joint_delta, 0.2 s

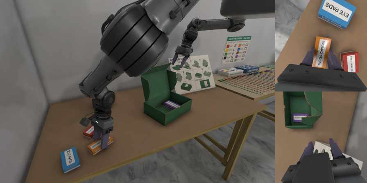R joints 28 61 -48 123 -65 -22 38, 373 -202 245, 18 37 -91, 98 0 19, 56. L joints 14 51 -42 75 -55 -44 -6, 363 468 21, 0 23 -97, 100 -1 0, 44. Torso joints 619. Base. Camera -57 675 461, 62 -67 -41, -73 -68 -1

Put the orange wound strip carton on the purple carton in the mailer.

R500499500500500500500500 L498509509522477495520496 B500500500
